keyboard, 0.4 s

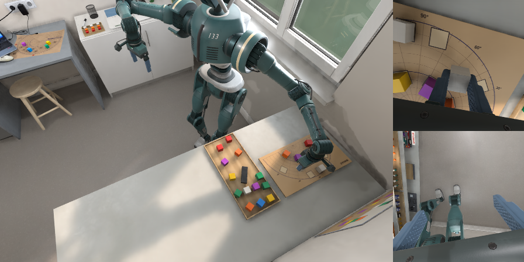R -307 695 880, 0 100 0, -72 0 70, 110. L 503 982 419, -1 100 0, -89 0 -45, 29. Base. Camera 1050, -3 83 55, 100 3 0

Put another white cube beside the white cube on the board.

L> d51 f21 s15 e1 x8
